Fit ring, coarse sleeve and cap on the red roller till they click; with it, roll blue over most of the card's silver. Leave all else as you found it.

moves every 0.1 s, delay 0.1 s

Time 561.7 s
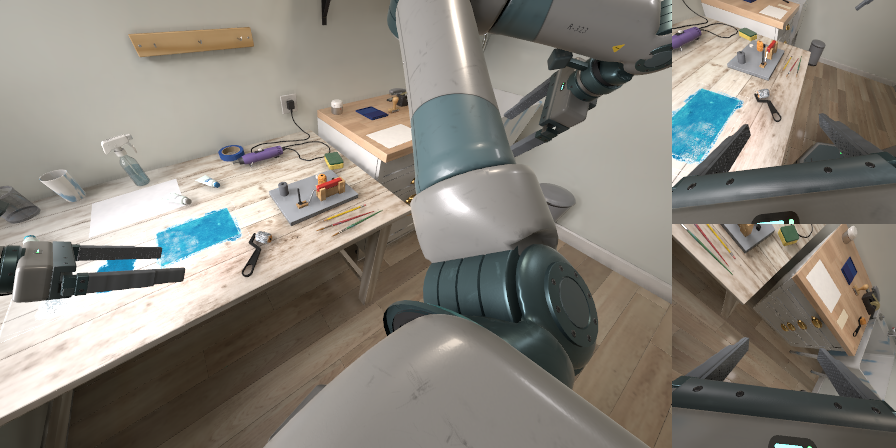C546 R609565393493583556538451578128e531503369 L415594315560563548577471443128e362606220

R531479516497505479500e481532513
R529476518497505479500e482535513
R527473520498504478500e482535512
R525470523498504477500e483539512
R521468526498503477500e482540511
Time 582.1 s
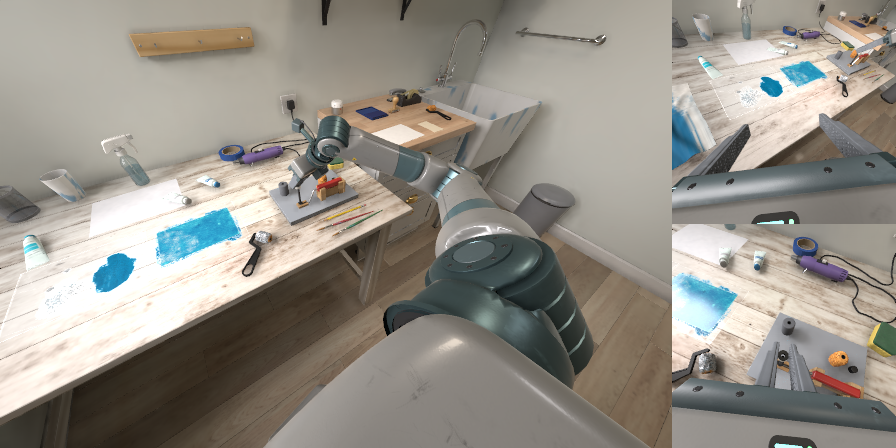C546 R465610402453578542566500575018e576588368 L345592264516563576595470505128e363593146

R501526500
R501529499
R501530500
R501526499
R501521499
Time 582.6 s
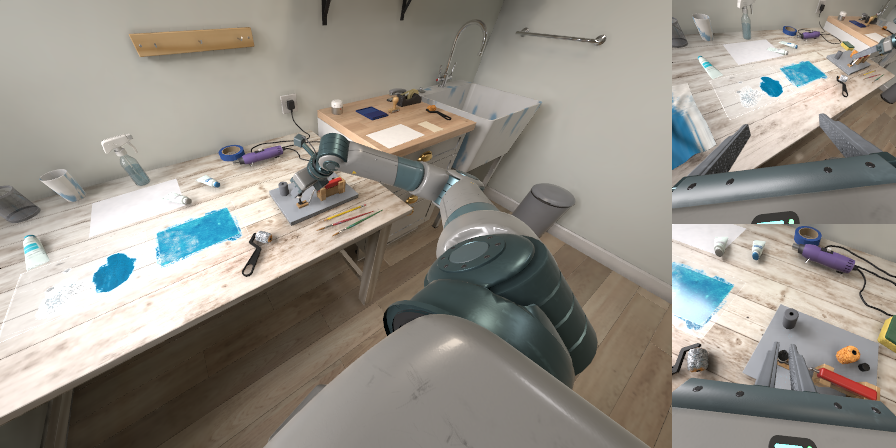C546 R465621402453578542566500575018e578592366 L345592264516563576595470505128e363593146

R501513499
hold
hold
hold
hold
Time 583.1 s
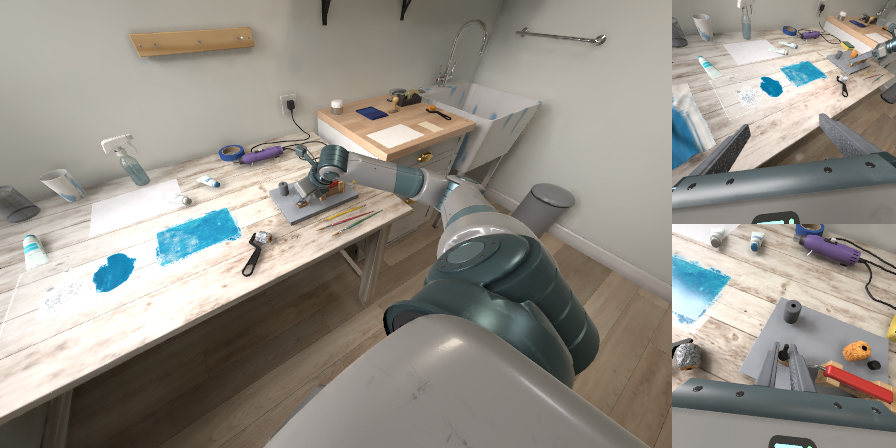C546 R465626402453578542566500575018e579593365 L345592264516563576595470505128e363593146

R501499499500500500522
hold
hold
hold
R501495499
R503487498e502491503
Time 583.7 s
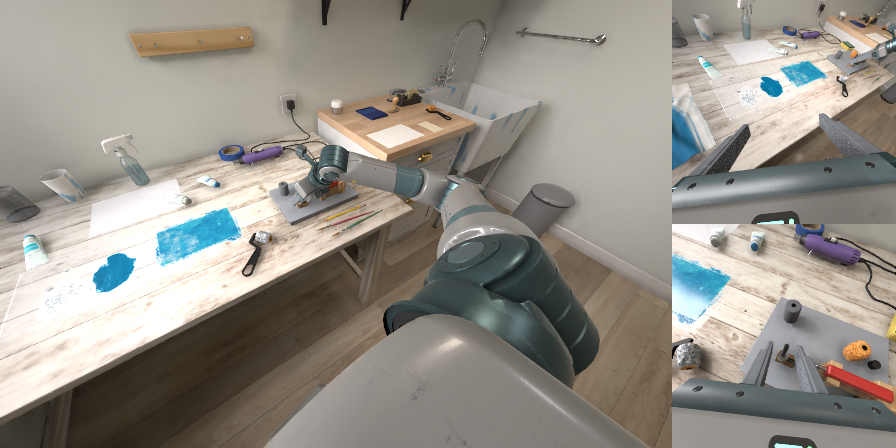C546 R465626402453578542566500575040e579593365 L345592264516563576595470505128e363593146

R506474496
R510462493
R513456496501501501516
R516459502502503502500
R519468515504506504500
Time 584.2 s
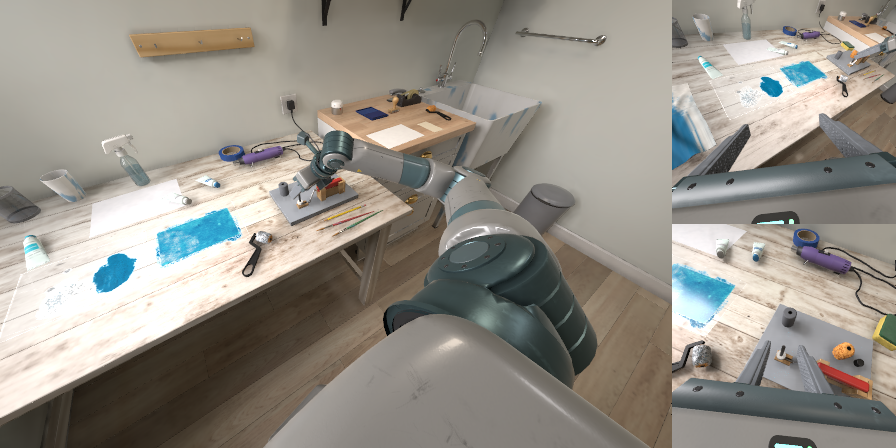C546 R469613401453577543567499574056e581586367 L345592264516563576595470505128e363594146

R523479531506511506500
R527491544507514507500
R531499555508516508500
R532507557508515507500
R530513553507512506500
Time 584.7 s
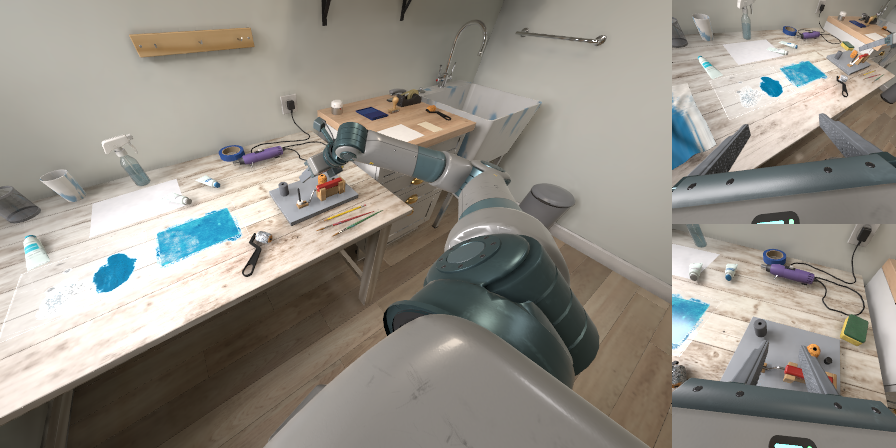C546 R479609418455569557579500561056e590582363 L345592264516563576595470505128e363594146

R525517543505508504500
R519517531
R513513520
hold
R503502504
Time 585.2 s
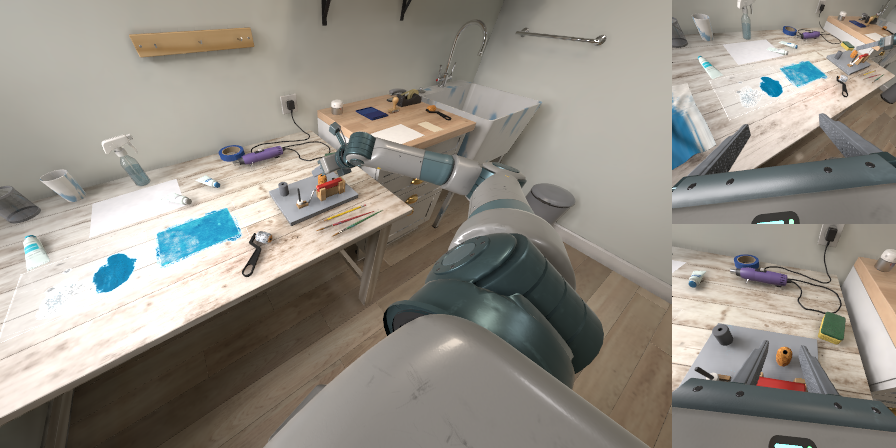C546 R486615430457564563583501556056e595582361 L345592264516563576595470505128e363594146

hold
hold
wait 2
R499506502
R497513505
R494522508
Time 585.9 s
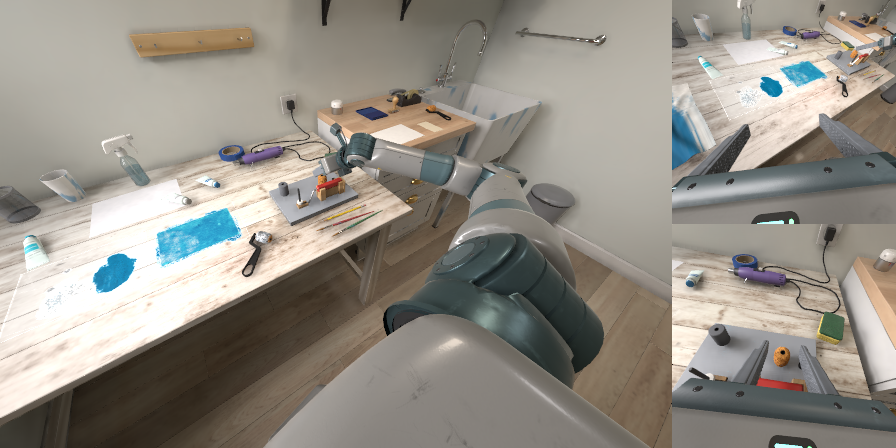C546 R486616431457564563583500556056e594583361 L345592264516563576595470505128e363594146

R493527510501500500500e488517501
R493525509
R495520507
R497512504
hold
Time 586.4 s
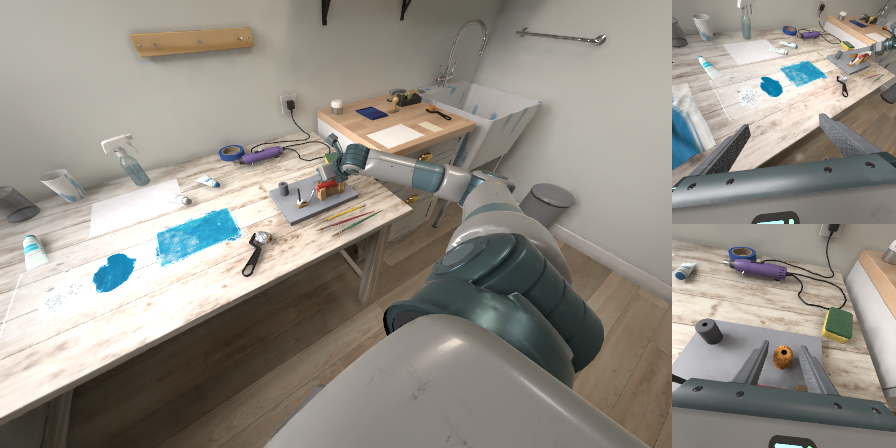C546 R483625435457564564583500556056e591588361 L345592264516563576595470505128e363593146

hold
hold
hold
R501499500500500500460
R501499500500500500460
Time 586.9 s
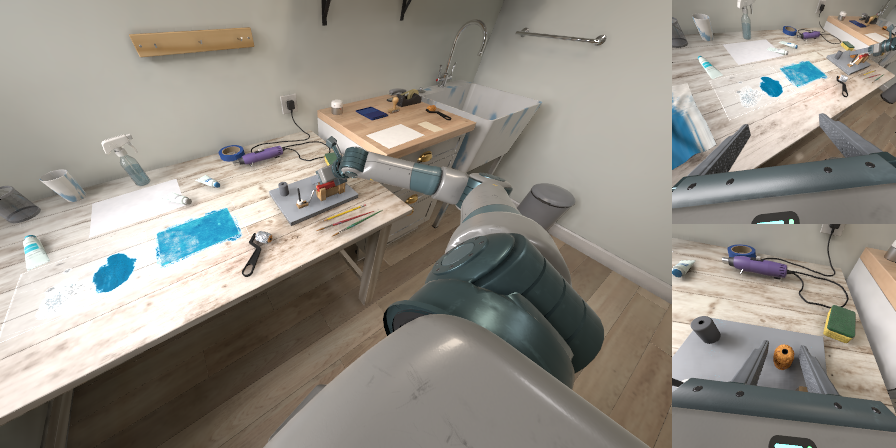C546 R483627435457564564583500556042e591589361 L345592264516563576595470505128e363593146

R501498500500500500460
hold
R500493499
R500484499
R498473496
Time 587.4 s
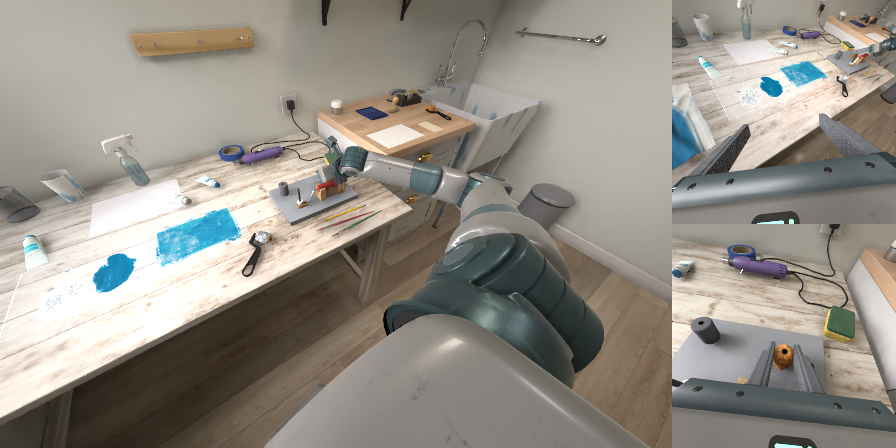C546 R483625435457564564583500556032e591588361 L345592264516563576595470505128e363593146

R495462490500498500500
R488457478500495500500
R479459463500491500500
R471464450500487500500
R466468442500485500500
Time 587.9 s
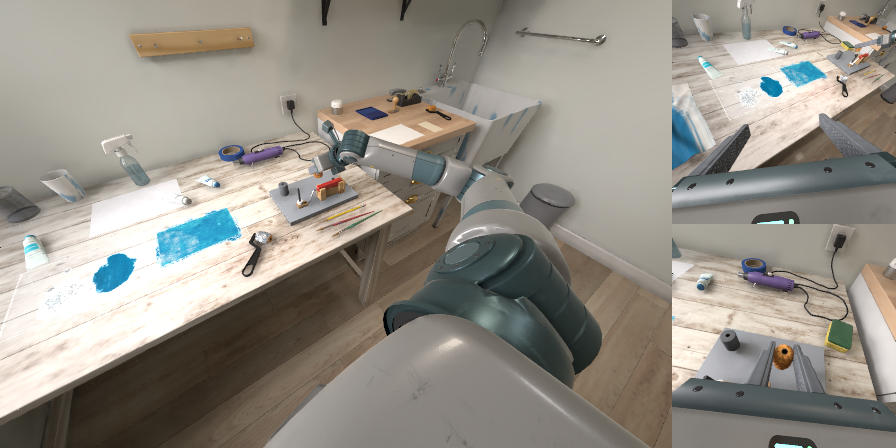C546 R477610426453564561579500562032e590584363 L345592264516563576595470505128e363593146

R466473441499485500500
R468479445499487500500e484502508
R475489455500489500500
R482499467
R489505479500496500500
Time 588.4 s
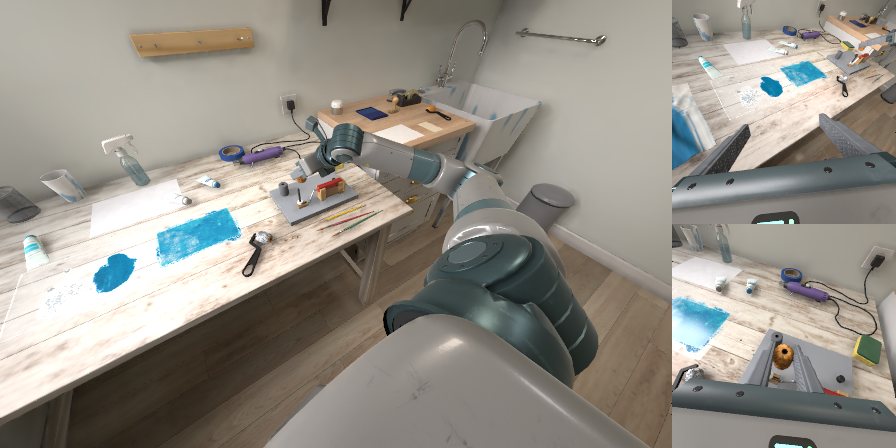C546 R465603406444564552567499574032e585585366 L345592264516563576595470505128e363594146

hold
hold
hold
hold
R501503499
R501508499
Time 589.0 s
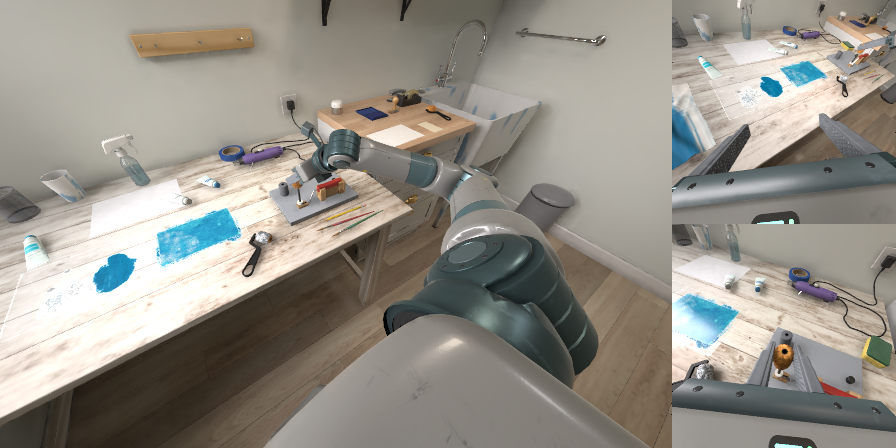C546 R464605403443564551566500575032e584586366 L345592264516563576595470505128e363594146

R501513499500500501500
R501517499
R501523499
R501527500
R501529500
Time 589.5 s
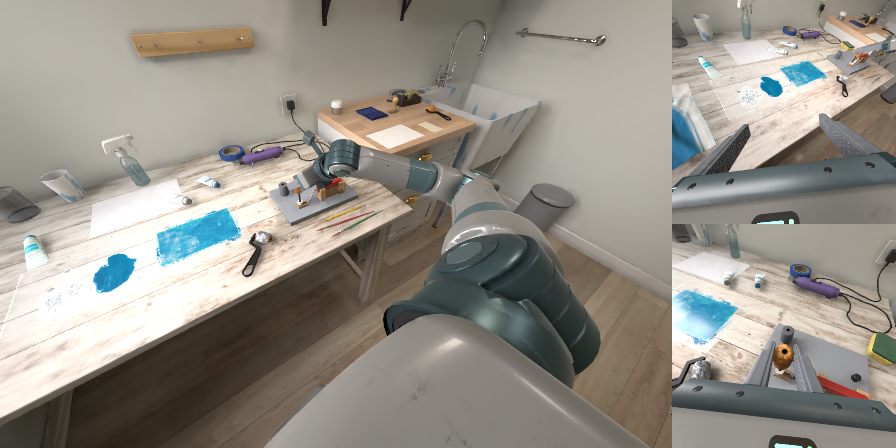C546 R464613403442564551566500575032e585589364 L345592264516563576595470505128e363594146

R501526500
R501521499
R501517499
R500513499
R500512499
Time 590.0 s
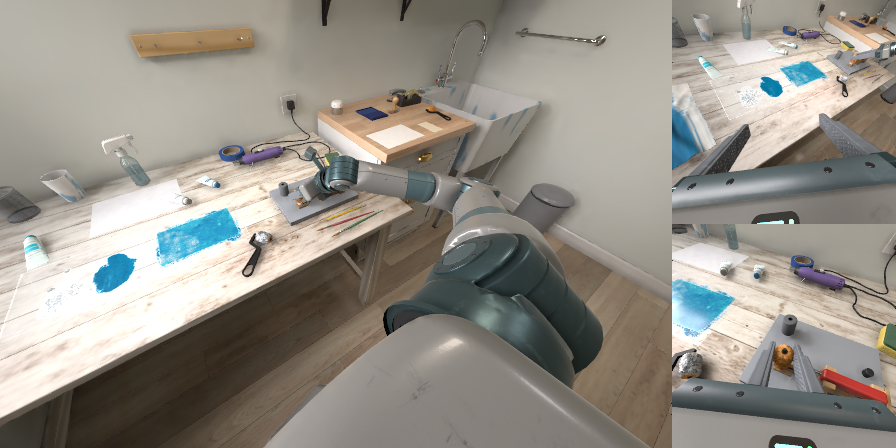C546 R464621404442564551566500575032e586593362 L345592264516563576595470505128e363594146

hold
hold
L500499501
R501511500
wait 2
R501513500
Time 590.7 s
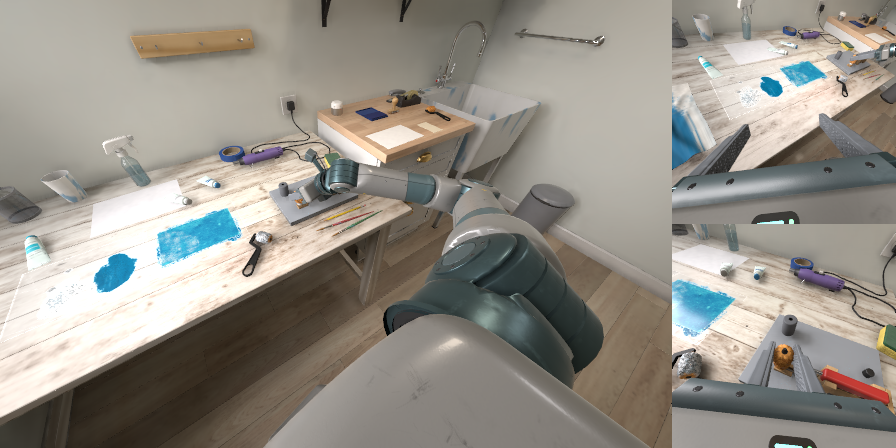C545 R464621404442563552566500575032e586593362 L345593265516563576595470505128e363594147

R501515500
R501516500
hold
hold
R500512500
R500508500
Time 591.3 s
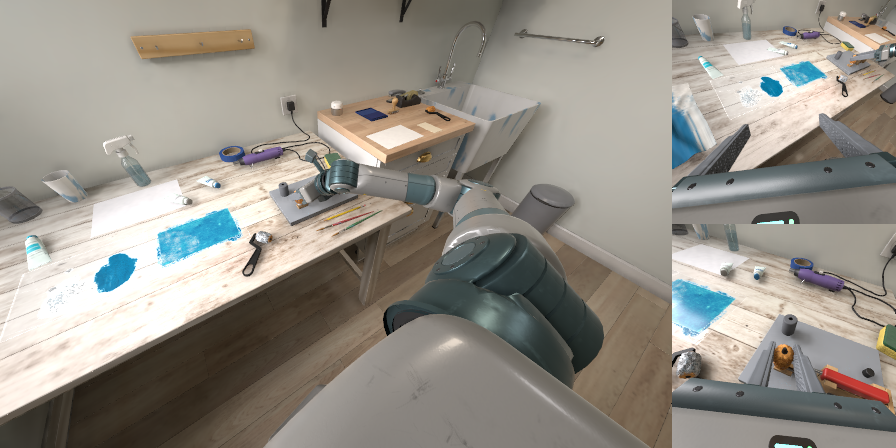C545 R464621404442562552566499575032e586594362 L345593265516563576595470505128e363594148

R500504500
R500501500498500499524
hold
R500498500
hold
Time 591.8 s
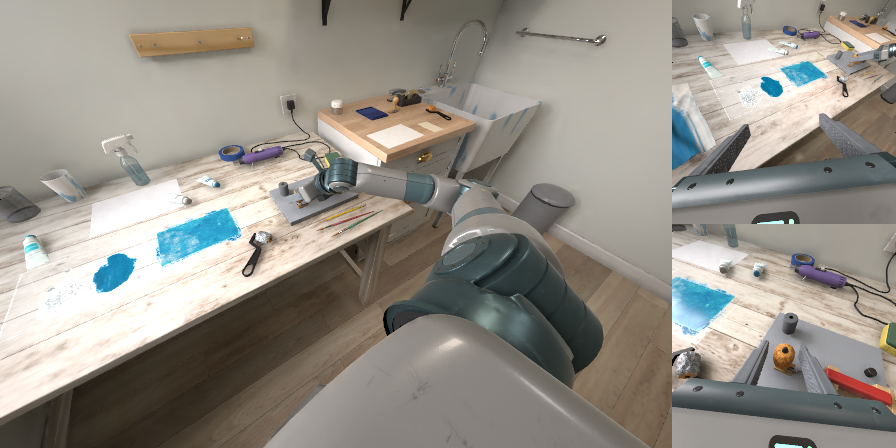C546 R464622403443564551566500575056e586593361 L345592264516563576595470505128e363593146

R502495498
R504491497
R506483496
R510473495e505480505
R514466495499501499482
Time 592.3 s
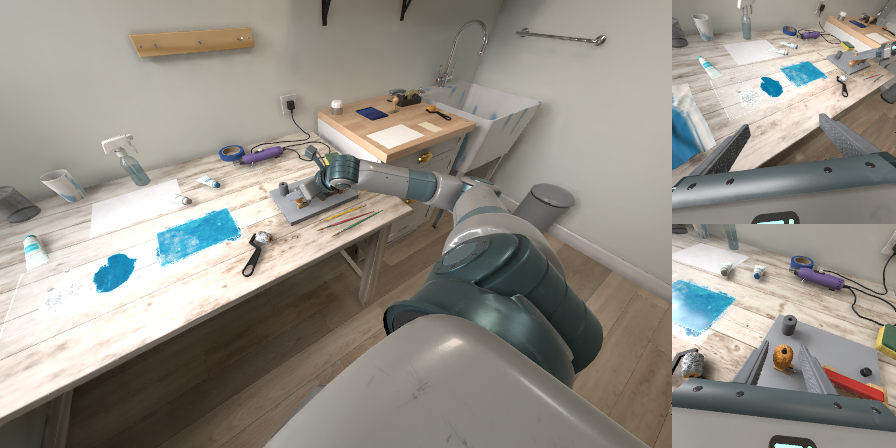C546 R465617402442564551566500575056e587590362 L345592264516563576595470505128e363593146

R518468501498503499500
R521475509497506498500
R528486523496510497500
R533495535494514495500
R539500545493517494500
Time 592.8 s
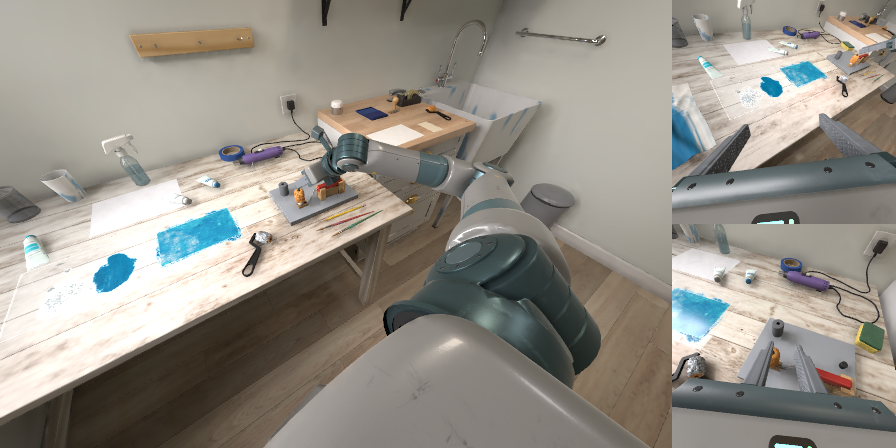C546 R474608408449568553573501568038e590582364 L345592264516563576595470505128e363593146

R541504549493518494500
R539507546493516494500
R534509540495513495500
R528509532496509497500
R522510526498506498500
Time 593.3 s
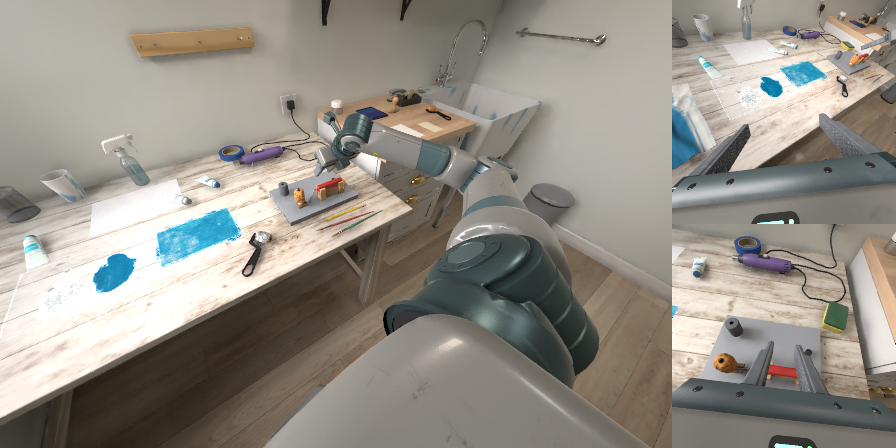C546 R488611425466576555585501552038e591579364 L345592264516563576595470505128e363593146

R521513525498504498500
R521516526499504498500
R520516525
R516514520
R510509512
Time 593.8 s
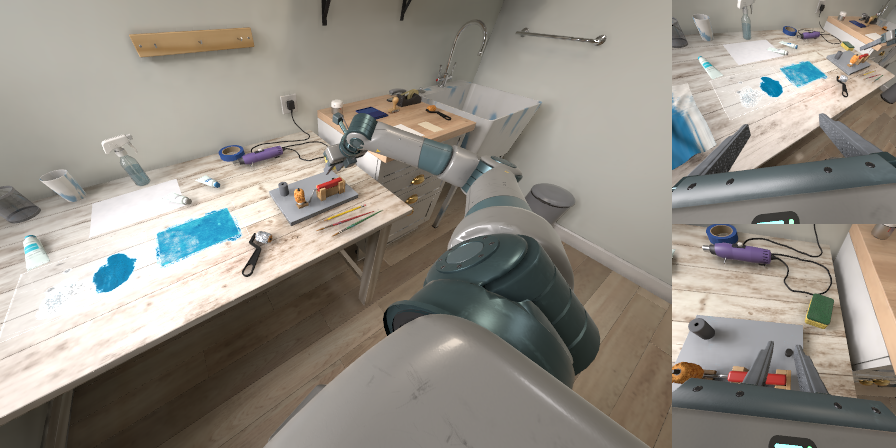C546 R496617435470578555588500548038e593579363 L345592264516563576595470505128e363593146

R505504505
hold
hold
hold
R499506501
R498513504
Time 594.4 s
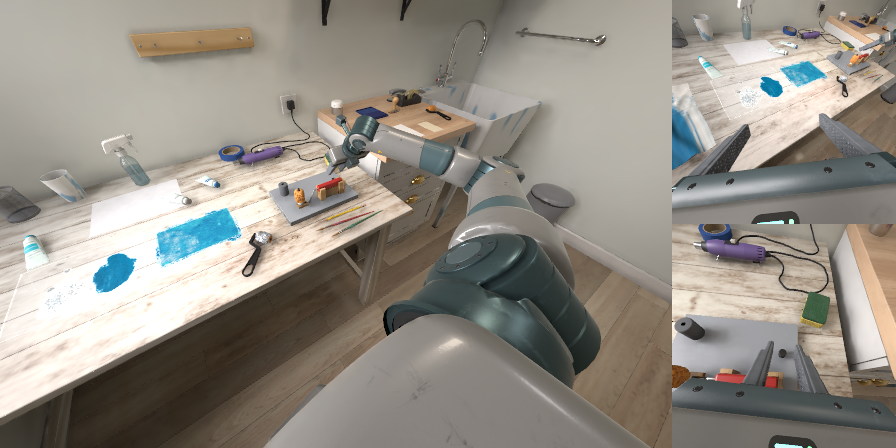C546 R497619437470578555588500548038e593579363 L345592264516563576595470505128e363593146

R497522506
R496526508
R497525507
R497519505
R498512503
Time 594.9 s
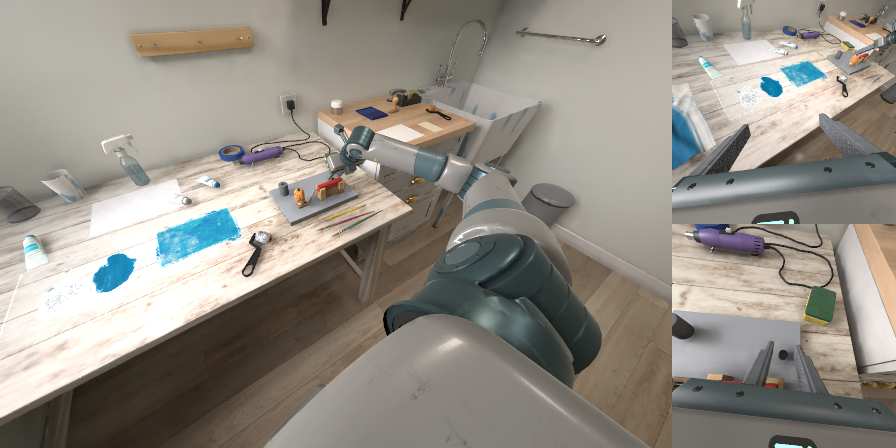C546 R495628439470578555588500548038e591584363 L345592264516563576595470505128e363593146

hold
R500501500
hold
hold
R501499500500500501462
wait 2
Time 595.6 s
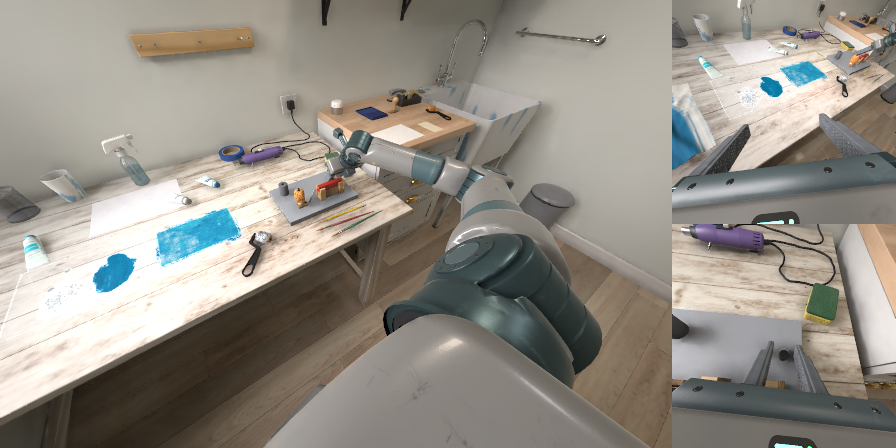C546 R495629440470578555588500548038e590585362 L345592264516563576595470505128e363593146

R501499499500500500500
hold
hold
hold
hold
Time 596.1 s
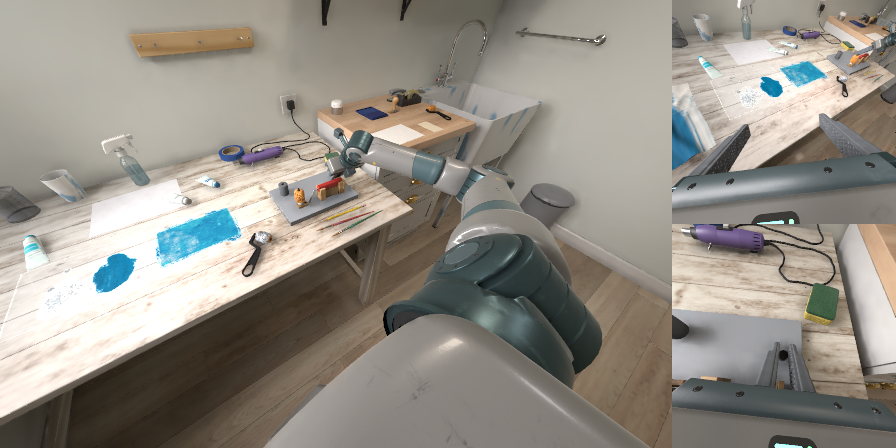C546 R495629440469578555588500548017e591585362 L345592264516563576595470505128e363593146

R500493499
R500484499
R498473497500499500500
R494464492500497500500
R487461482500493500500
R476464469500487500500
